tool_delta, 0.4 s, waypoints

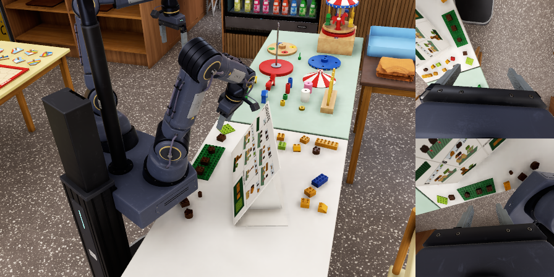R 20 845 1280, -29 94 18, -54 0 -84, 52. L -167 661 1595, 0 100 0, -72 0 69, 110. Base. Camera 1118, -3 58 81, 100 5 0

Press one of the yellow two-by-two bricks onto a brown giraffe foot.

R620463414505504514500 L500499500500500500500 B500500500
